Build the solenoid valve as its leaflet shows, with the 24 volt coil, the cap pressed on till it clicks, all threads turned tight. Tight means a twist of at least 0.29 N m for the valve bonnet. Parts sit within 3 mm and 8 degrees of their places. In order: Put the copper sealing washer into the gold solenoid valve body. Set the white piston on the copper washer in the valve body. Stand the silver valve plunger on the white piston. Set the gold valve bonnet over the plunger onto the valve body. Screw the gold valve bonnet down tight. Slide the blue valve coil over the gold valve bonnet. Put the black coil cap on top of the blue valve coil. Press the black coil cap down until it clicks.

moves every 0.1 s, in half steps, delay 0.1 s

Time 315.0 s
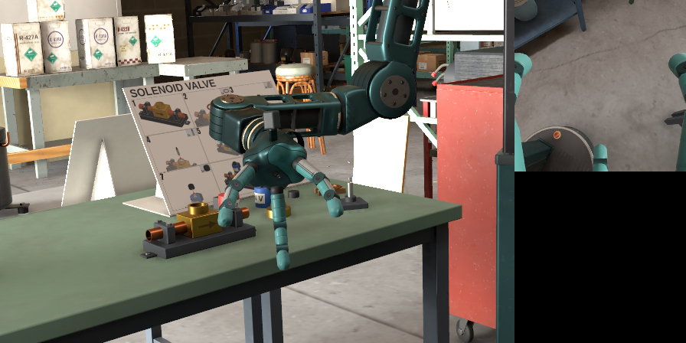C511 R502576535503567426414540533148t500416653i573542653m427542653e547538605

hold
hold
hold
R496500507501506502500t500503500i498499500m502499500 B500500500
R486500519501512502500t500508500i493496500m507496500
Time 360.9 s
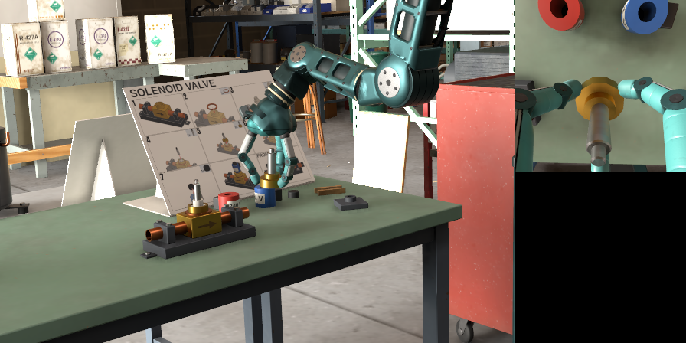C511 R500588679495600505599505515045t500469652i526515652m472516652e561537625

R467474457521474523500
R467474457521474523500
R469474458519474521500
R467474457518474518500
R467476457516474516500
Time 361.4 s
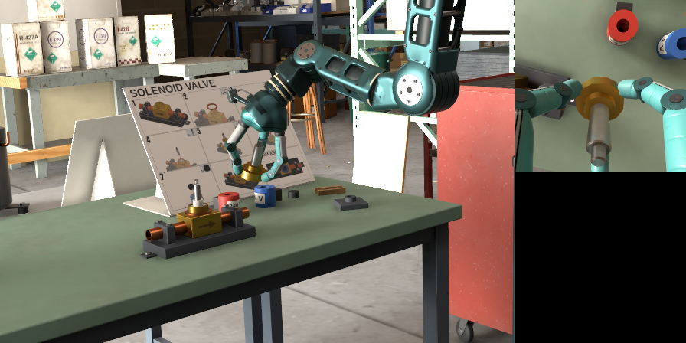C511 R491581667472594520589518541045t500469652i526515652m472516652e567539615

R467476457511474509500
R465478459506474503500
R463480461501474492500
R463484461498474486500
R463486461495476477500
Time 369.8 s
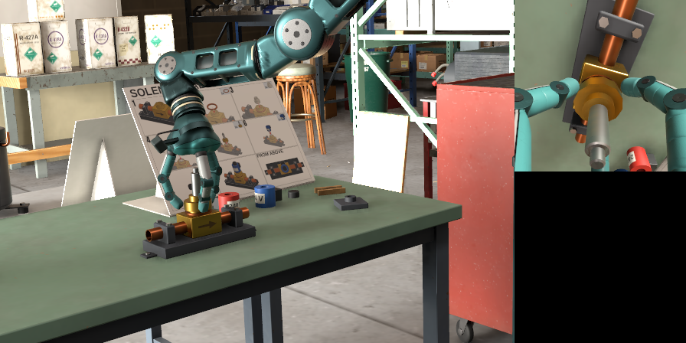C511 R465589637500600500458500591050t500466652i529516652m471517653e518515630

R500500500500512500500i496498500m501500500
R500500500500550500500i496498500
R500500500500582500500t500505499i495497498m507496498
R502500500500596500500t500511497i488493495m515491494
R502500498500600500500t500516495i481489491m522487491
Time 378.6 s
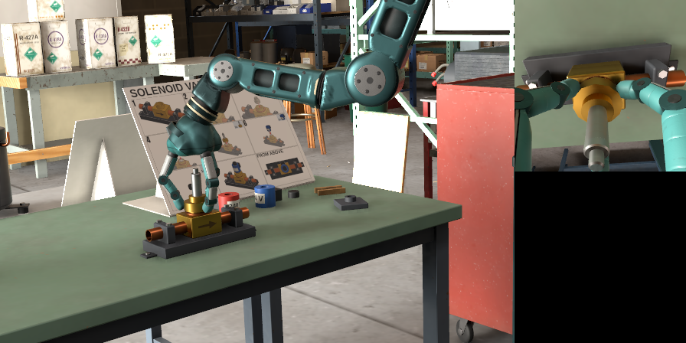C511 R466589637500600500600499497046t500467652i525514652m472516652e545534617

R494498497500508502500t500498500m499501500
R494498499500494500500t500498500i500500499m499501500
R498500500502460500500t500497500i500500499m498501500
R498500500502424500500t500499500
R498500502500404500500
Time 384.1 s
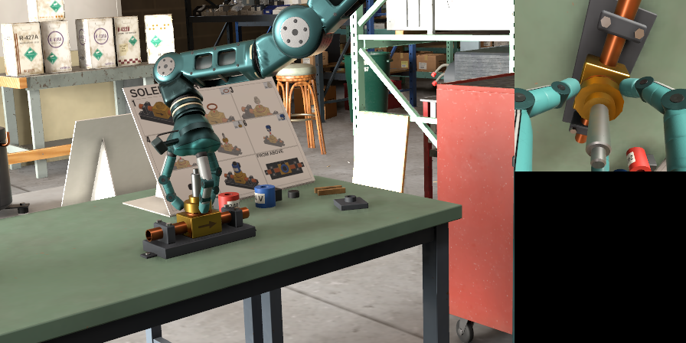C511 R465589637501600500458500591048t500467653i527516653m472516653e517514630

R500500502500540500500t500506498i492496497m508495497
R500502502500576500500t500513495i485491493m516491493
R502502500500596500500t500517494i481489491m521488490
R500500500500600502500m520488491
R500500500500600502500
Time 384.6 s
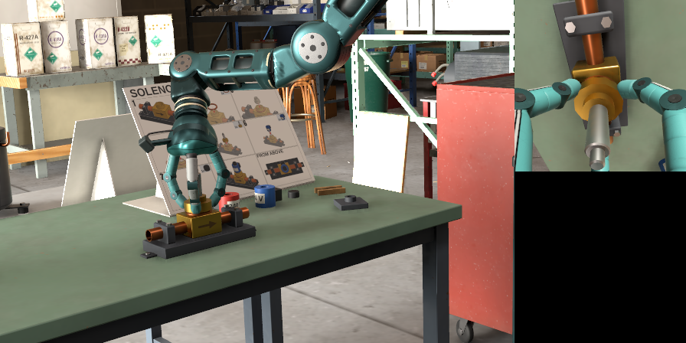C511 R465589637501600500509500600045t500468652i525514652m473516652e524521629

R500500498500598500500
R500500498500598500500
R500500498502598500500
R498498498502598500500
R498498498502598500500
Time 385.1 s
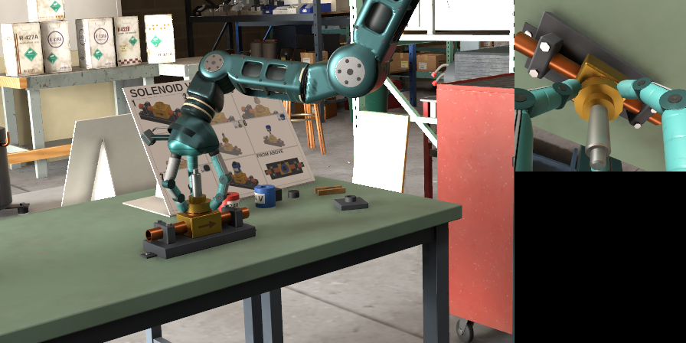C511 R465589637501600500577500564044t500469652i525514652m473516652e539531623

R498500498500598500500
R498498498502590502500t500511497i487493495m514491495
R496498497502558502500t500503499i496498499m504497499
R496498499502526500500t500499500i501500500m499500500
Rt500499500i501500500m499501500
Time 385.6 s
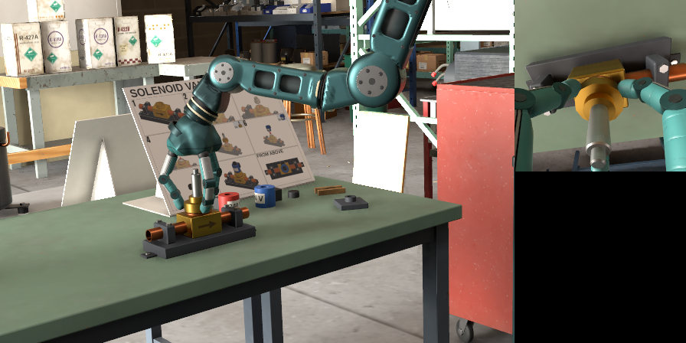C511 R465589637499600499600501492046t500468652i527515652m472516653e546535617

R498500500500494498500t500498500i501500500m499501500
R500502500500458498500t500497500i501500500m499501500
R500502500500424500500t500497500i501501499m498501499
R500500502500404500500
R500500502500402500500
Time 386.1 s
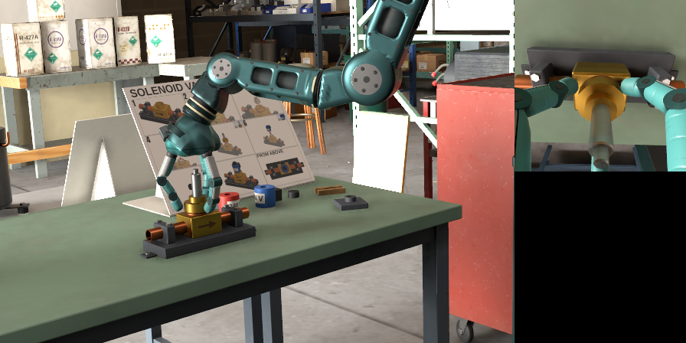C511 R465589637500600500599500517052t500465652i529517653m470517652e545534618

R500500500500400500500i502501500m499501500
R500500500498400500500
R498498502498402500500t500499500
R498500502500402500500
R500500500500402500500
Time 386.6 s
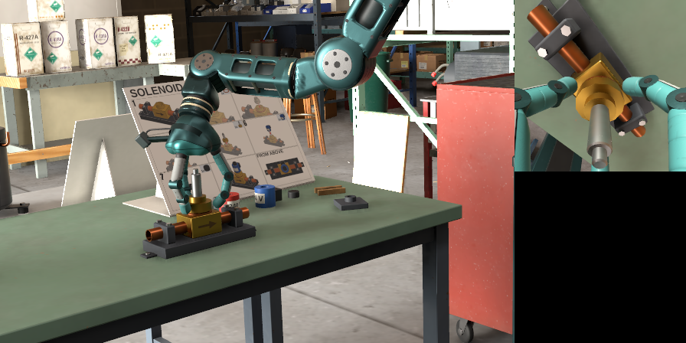C511 R465589637500600500543500590055t500464652i531518652m469518652e534528626

R500500500500402500500
R500498500500402500500
R498498500498410498500t500503500i498499500m502499500
R500500500498442498500t500505500i497498500m503498500
R500500500500476500500
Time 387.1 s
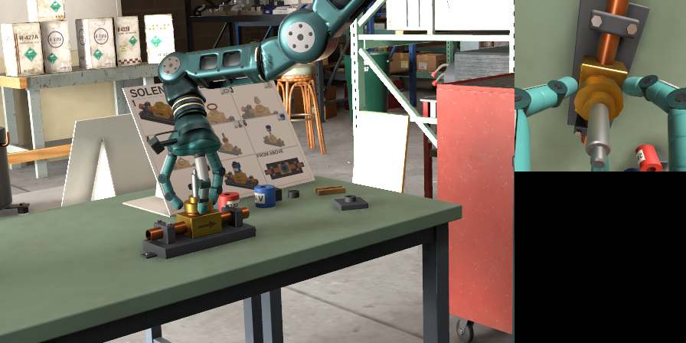C511 R465589637500600500468500595055t500464652i531518652m469518652e519516630

R502502500502494500500t500499500i497498500m503498500
R500498500500506500500t500499500i497498501m503498501
R500500500500542500500i497498501
R500500500500578500500t500504499i497498499m503498499
R500502500500596500500t500510497i490494495m511494495
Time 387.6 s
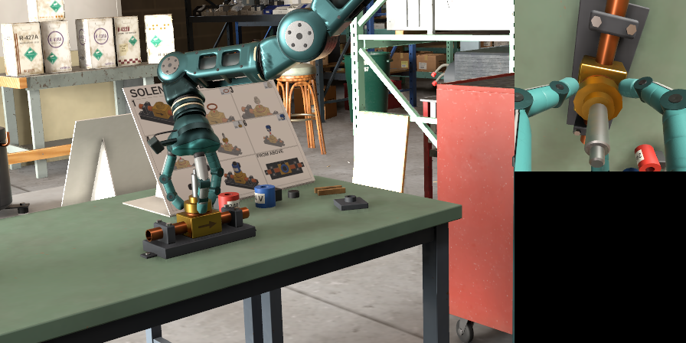C511 R465589637500600500475500597049t500465652i527515653m472516653e519515630

R500500500500598500500t500515495i483490492m518490492
R500500498500598500500t500516495i482490492m519489492
R500498498500600502500t500515495
R500498498500600502500m519489492
R500498498502598500500
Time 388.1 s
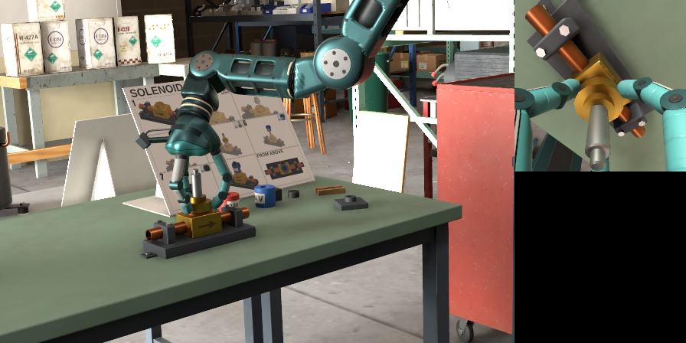C511 R465589637500600500558500582045t500468652i525515652m473516652e534528626

R498498498502598500500
R498498498502598500500
R498498498502598502500
R498498498502590502500t500510497i488493495m513492495
R496498497502558502500t500503499i496498499m504498499
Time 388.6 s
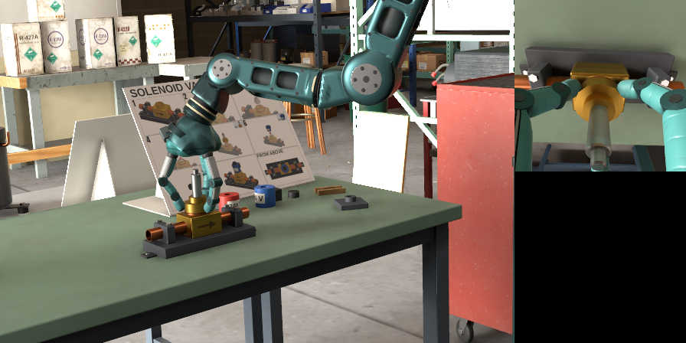C511 R465589637500600499600500509045t500468652i526515652m473516652e545534618

R496498499502526500500t500499500i501500500m499500500
R496498499t500499500i501500500m499501500
R496498499500494498500t500498500i501500500m499501500
R498500500500458498500t500497500i501500500m498501500
R500502500500424500500t500498500
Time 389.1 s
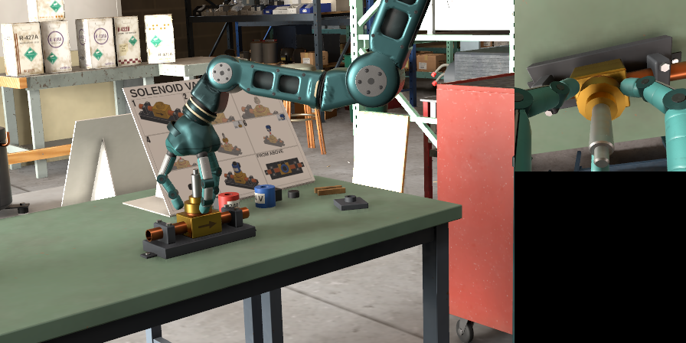C511 R465589637500600500600500495051t500466652i529517653m471517653e546535616

R502500502500404500500i500500499
R500500502500402500500
R498500502500402500500
R500500500500400500500i502501500m499500500
R500500502498400500500
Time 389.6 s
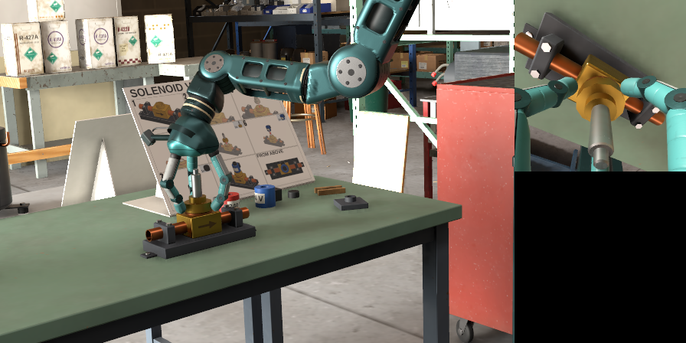C511 R465589637500600500571500570053t500464652i529517652m469518653e539531622

R500500500498400500500t500499501i502501501
R498498500498402500500
R500498500500402500500t500499500
R500500500500402500500
R500500500500410500500t500504500i497498500m503498500
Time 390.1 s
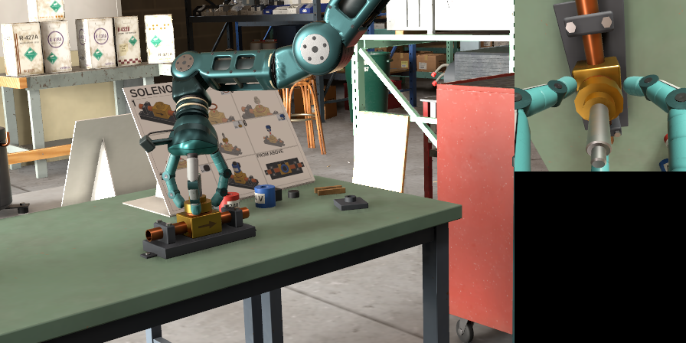C511 R465589637500600500500500600056t500463653i531518653m469518653e525521629

R498498500500442498500t500505500i495497500m505497500
R498500500500476498500t500505500
R500500500500494500500t500501500i495497500m505497500
R500500502500506500500t500501500i499500500m501499500
R500500502500542500500t500507498i492495497m509495497
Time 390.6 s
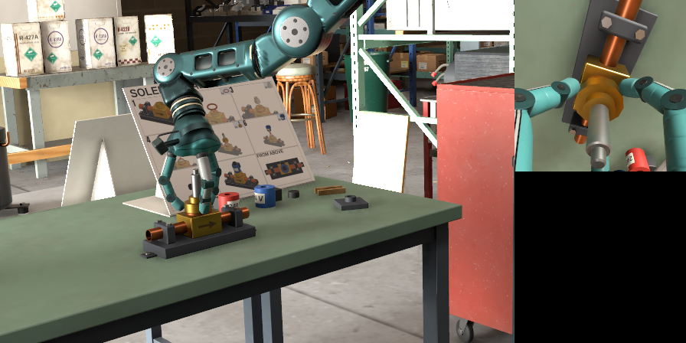C511 R465589637500600500457500590048t500467653i527516653m472516653e517514630

R500500500500578500500t500514495i485491493m516491493
R500500500500596500500t500518494i480489491m521488491
R500500500500598500500
R500500500500598502500
R500500500502600502500t500516494
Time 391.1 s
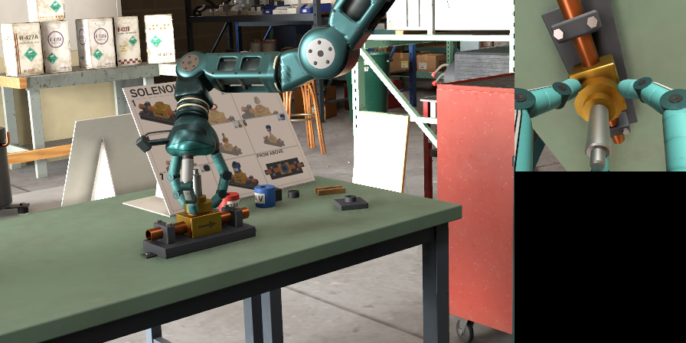C511 R465589637501600500517500598045t500468652i526515652m473516652e527523628

R500500500502600500500i482489492
R500498500500598500500
R498498500500598500500
R498500500502598502500
R498498498502598502500
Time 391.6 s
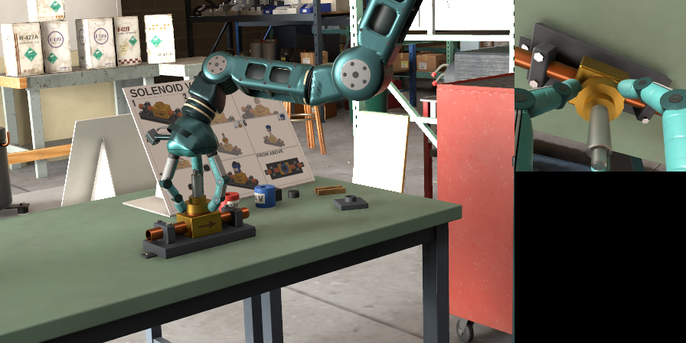C511 R465589637501600499591499542045t500469652i526515652m473516653e541532621

R498498500502590502500
R496498499500556500500
R496498499500522500500
hold
hold
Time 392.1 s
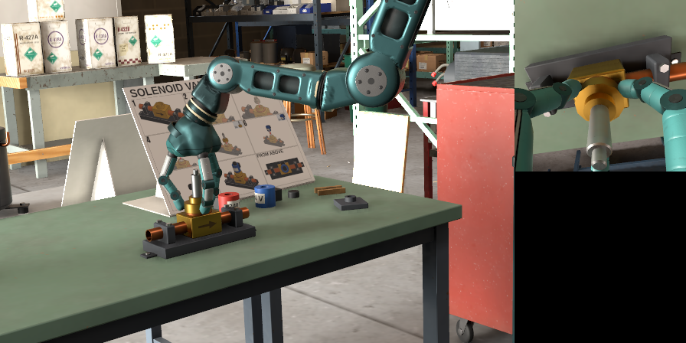C511 R465589637500600499600500492045t500469652i526515652m473516653e546535617

R500500500500500500500
hold
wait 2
R500500500500500500500
hold
hold
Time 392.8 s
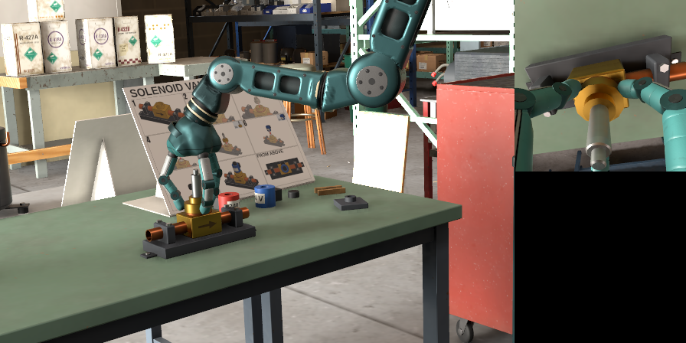C511 R465590637500600499600500492045t500469652i526515652m473516653e546535616

hold
R498500500t500514495i483490493m518489492
R496498499500502500500t500506498i492495497m508495497
Rt500499500i500500501m500500501
R496498499502496500500t500499500i501500500m499500500
R498500500500464500500t500499500i501501500m499501500
R498500500500428498500t500498500i501501499m499501499
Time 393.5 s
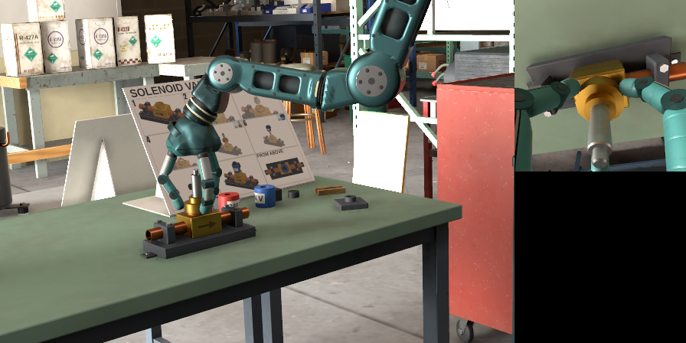C511 R465589637500600500600500494049t500467652i528516653m471517653e546535616

R500500502500406500500t500496500i502501499m497502499
R500500502500402500500t500498500
R500500500498400500500
R500500500498400500500i502501500
R500500500498402500500t500499500
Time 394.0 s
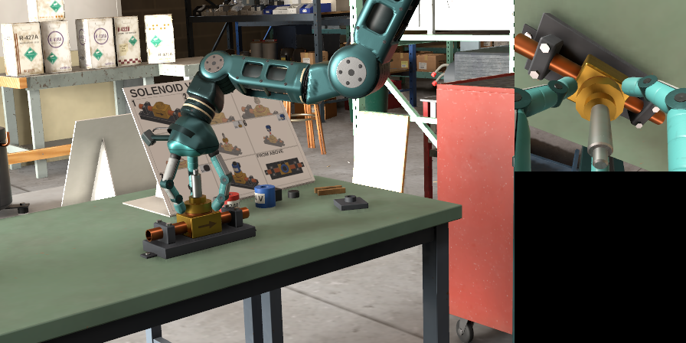C511 R465589637500600500572500569055t500464652i530517652m468518652e539531622

R500500500500402500500
R498498502500402500500
R498498502500402500500
R498500500498402500500
R500500498498408500500t500502500i498499500m502499500
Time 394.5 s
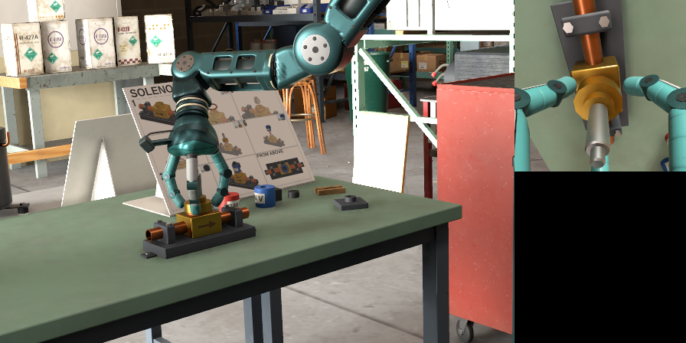C511 R465589637500600500493500600057t500463652i531518652m468518652e525521629

R500498498500440500500t500505500i496498500m504498500
R500500500500474500500
R500500500500492498500t500505500i496498500m504498500
R500500502500504500500t500499500i497498500m504498500
R500500502500538500500t500501500i499500500m501500500
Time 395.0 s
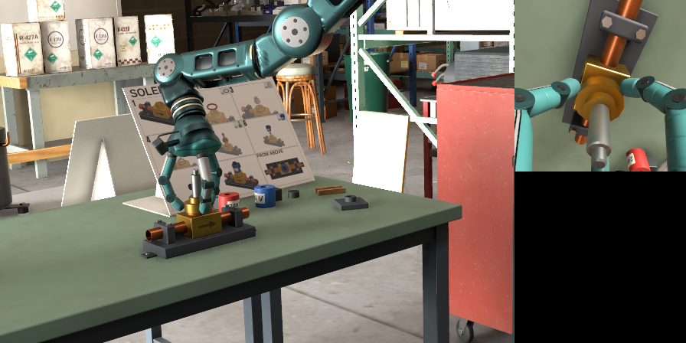C511 R465589637500600500457500590049t500467653i528516652m471517652e517514630

R500500502500574500500t500507497i493496497m508495497
R500500500500594500500t500515495i486492494m514492494
R500500500500598500500t500518494i482489492m519489492
R500500500500600500500
R500498500502600500500
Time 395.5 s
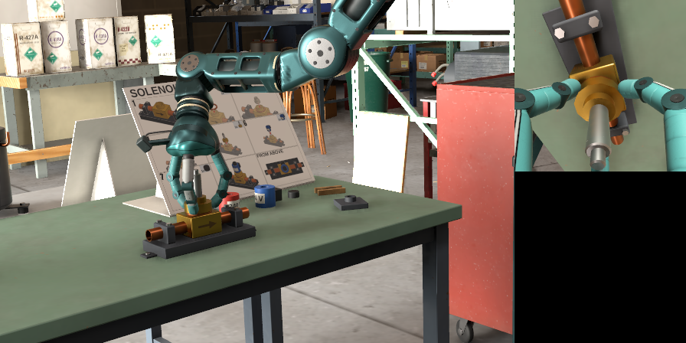C511 R465590637501600500524500597046t500468652i526515651m473516652e527523628

R500498500502598502500
R500498500500598502500
R500498500500598500500
R498498500502598500500
R498498500502598500500
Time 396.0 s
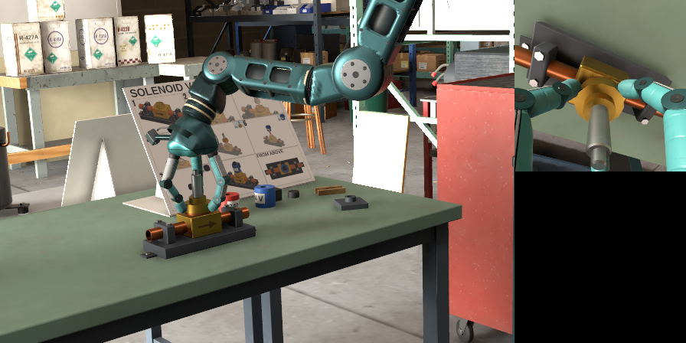C511 R465590637501600499586500551045t500468652i526515651m473516652e541532621

R498498500502592502500t500512496i487492495m514491495
R498498500500562502500t500504499i496497499m505497499
R498498500500528500500t500499500i501500500m499500500
Rt500499500
R498500500500496500500t500498500i501501500m499501500
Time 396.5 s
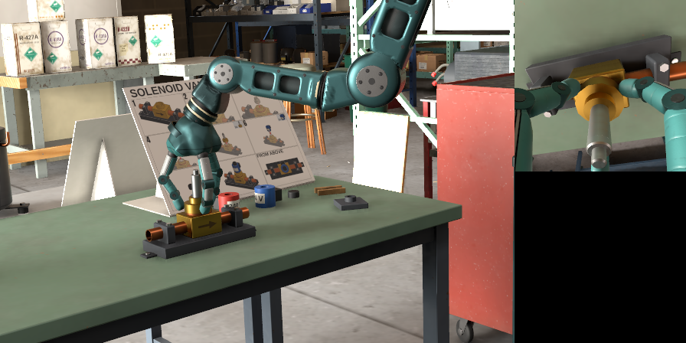C511 R465589637500600500600500491049t500467652i528516652m471517653e546535616

R500502500500464500500t500497500i501501500m499501500
R500502500500428498500
R500500500500406498500i501501499m499500499
R500500500500400500500i502501500
R500500500498400500500m499500500
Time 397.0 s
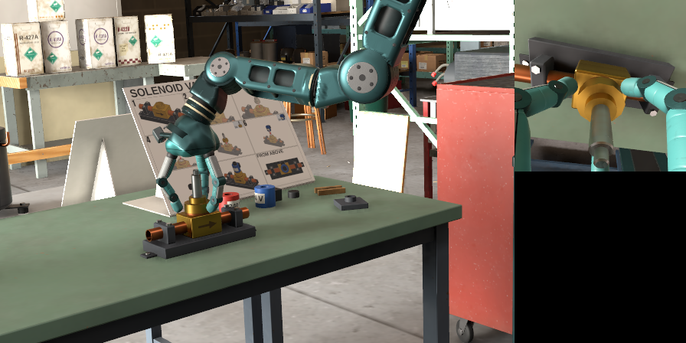C511 R465589637501600500592499540053t500464652i529517652m470518652e543533619

R500500500498408500500t500503500i499499501m502499501
R500500502498440502500t500505500i497498501m503498501
R500502500500472500500i496498500m504498500
R500500500t500502500i496497500m501500500
R500500500500504500500t500499500i495497500
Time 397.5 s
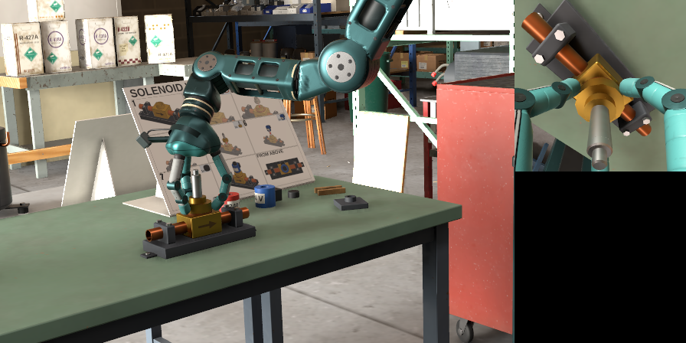C511 R465590637500600500557500582049t500468653i528516653m470517653e536529625

R500500502500538500500t500504499i495497498m506497498
R502500500500574500500t500510497i488493495m514492495
R502500498500594500500t500516494i483490492m521488491
R502500498500598500500t500516494i482490492m522487491
R500498498500598500500
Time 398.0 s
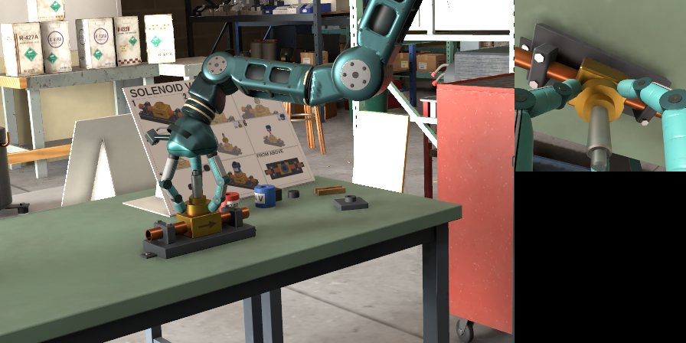C511 R465590637500600500590500544046t500469652i525515652m471517652e541532621

R500498498500592500500t500512496i487492494m516490494
R498498498502562502500t500504499i495497499m505497499
R498498498502528502500t500499500i501500500m499500500
R498498498502508500500t500498500m499501500
R498500498500498500500t500498500i501501500m499501500
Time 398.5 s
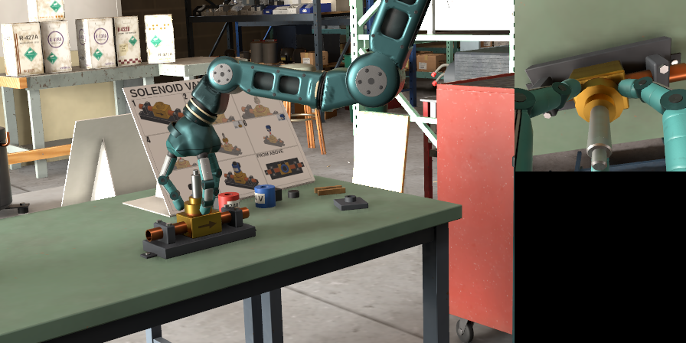C511 R465590637500600500600500491048t500468652i527515653m470517653e546535617

R500500498500464500500t500498500i501501500m498501500
R500500500500426500500t500498500i502501500
R500500502500406500500i501501499
R498500502500402500500
R500500500500400500500t500499500i502501500
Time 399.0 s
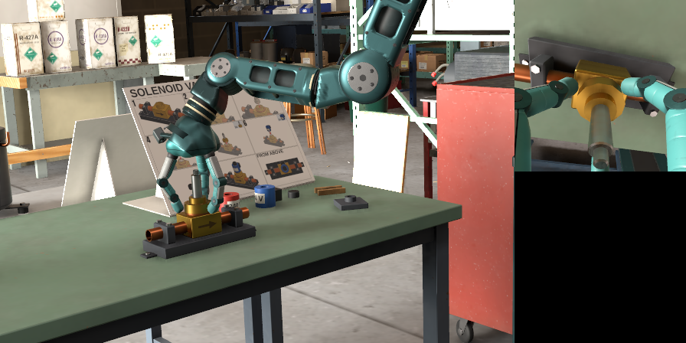C511 R465590637500600500595500532054t500465652i529517652m468519653e543533619

R498498500498400500500
R500498502498402500500t500499500
R500500502500402500500
R500500502500402500500
R498498500500402500500
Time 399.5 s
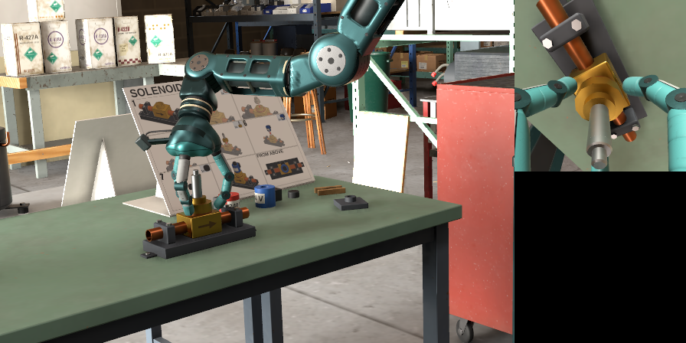C511 R465590637500600500536500593056t500464652i531518652m468519653e532526627

R498498500498402500500
R498500498498408498500
R500498500500440498500
R500498500500476500500
hold
